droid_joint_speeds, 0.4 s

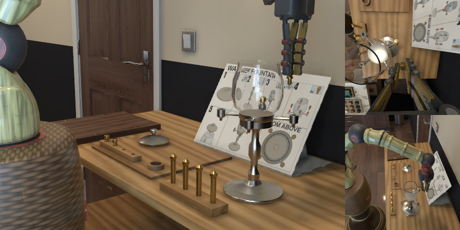R joints -2 25 18 69 0 67 67, 716 29 312, 0 0 -100, 91 43 0, 14. Torso joints 266. Camera 158 -968 446, 24 94 -23, 97 -25 0

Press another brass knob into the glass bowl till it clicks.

[0.24, -0.12, 0.13, 0.21, 0.01, -0.22, -0.32, 1.00, 0.000]
